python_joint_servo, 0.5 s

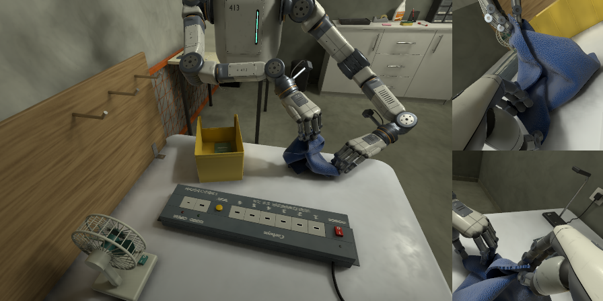R joints 55 -8 -87 87 20 -58 66, 352 267 870, -1 30 -95, 77 61 19, 2, tips 13 38 125, 21 53 125, 4 57 127, -13 48 122, -27 50 110. L joints -3 50 4 49 121 -80 -108, 330 385 745, 18 -37 -91, -57 71 -41, 39, tips 16 -22 123, 21 -75 125, 4 -76 126, -13 -75 122, -28 -78 110. Torso joints 573. Camera 959 167 1259, -75 -22 -62, -25 97 -3
right.servo_j([0.955, -0.141, -1.518, 1.512, 0.355, -1.007, 1.145])
right.gripper.move(0.002)
right.move_thumb(0.013, 0.038, 0.125)
right.move_index(0.021, 0.053, 0.125)
right.move_middle(0.004, 0.057, 0.127)
right.move_ring(-0.013, 0.048, 0.122)
right.move_little(-0.027, 0.050, 0.110)
left.servo_j([-0.059, 0.870, 0.065, 0.860, 2.106, -1.390, -1.881])
left.gripper.move(0.039)
left.move_thumb(0.016, -0.022, 0.123)
left.move_index(0.021, -0.075, 0.125)
left.move_middle(0.004, -0.076, 0.126)
left.move_ring(-0.013, -0.075, 0.122)
left.move_little(-0.028, -0.078, 0.110)
torso.move(0.573)

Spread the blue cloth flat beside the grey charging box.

right.servo_j([0.956, -0.143, -1.517, 1.508, 0.357, -1.007, 1.143])
right.gripper.move(0.000)
right.move_thumb(0.015, 0.044, 0.123)
right.move_index(0.020, 0.052, 0.125)
right.move_middle(0.004, 0.052, 0.125)
left.servo_j([0.025, 0.882, 0.032, 0.734, 2.073, -1.457, -1.952])
left.gripper.move(0.053)
left.move_thumb(0.013, -0.008, 0.125)
left.move_little(-0.027, -0.077, 0.110)
